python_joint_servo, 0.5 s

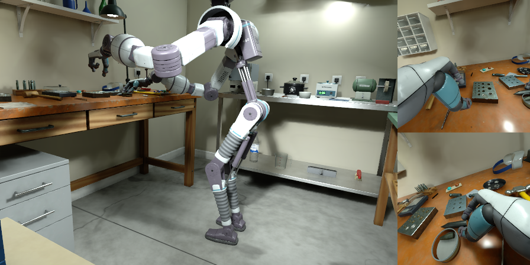R joints 54 20 -45 98 25 -48 81, 780 109 918, 14 77 -62, 98 -19 -2, 12, tips 20 35 152, 24 79 154, 9 56 79. L joints 20 66 4 115 57 -42 42, 693 436 1064, 38 -38 -84, -92 -18 -34, 31, tips 22 -23 153, 22 -94 155, 9 -54 92. Torso joints 499. Base. Camera -545 1629 1069, 43 -88 -21, -90 -44 4
right.servo_j([0.939, 0.357, -0.787, 1.712, 0.430, -0.845, 1.411])
right.gripper.move(0.012)
right.move_thumb(0.020, 0.035, 0.152)
right.move_index(0.024, 0.079, 0.154)
right.move_middle(0.009, 0.056, 0.079)
left.servo_j([0.352, 1.157, 0.066, 2.014, 0.997, -0.734, 0.734])
left.gripper.move(0.031)
left.move_thumb(0.022, -0.023, 0.153)
left.move_index(0.022, -0.094, 0.155)
left.move_middle(0.009, -0.054, 0.092)
torso.move(0.499)
base.move(0.000, 0.000, 0.000)

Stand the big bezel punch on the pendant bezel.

right.servo_j([0.918, 0.352, -0.763, 1.696, 0.490, -0.805, 1.427])
right.move_thumb(0.018, 0.035, 0.152)
left.move_index(0.021, -0.093, 0.155)
left.move_middle(0.009, -0.054, 0.093)
